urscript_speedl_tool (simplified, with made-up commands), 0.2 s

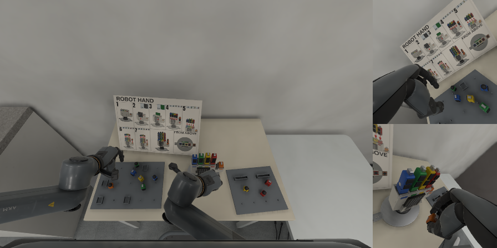R 77 661 202, -1 100 0, 87 1 49, 18, tips 17 30 123, 25 64 124, 6 64 124, -13 41 58. L -275 622 269, 0 100 -1, 0 -1 -100, 18, tips 17 -22 123, 26 -71 125, 6 -44 75, -13 -40 67. Base. Head 0 53. Camera 799, 0 79 61, 100 0 0

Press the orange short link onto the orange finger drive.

right: speedl(in_tool([0.044, 0.119, -0.223, -0.01, -0.02, -1.17]), a=5)
right: rq_move(245)
right: set_thumb([0.000, 0.000, 0.000])
right: set_index([0.000, 0.000, 0.000])
right: set_middle([0.000, 0.000, 0.000])
right: set_ring([0.000, 0.000, 0.000])
left: speedl(in_tool([0.000, 0.000, 0.000, 0.00, 0.00, 0.00]), a=5)
left: rq_move(205)
left: set_thumb([0.000, 0.000, 0.000])
left: set_index([0.000, 0.000, 0.000])
left: set_middle([0.000, 0.000, 0.000])
left: set_ring([0.000, 0.000, 0.000])
set_base([0.000, 0.000, 0.00])
set_head([0.00, 0.00])
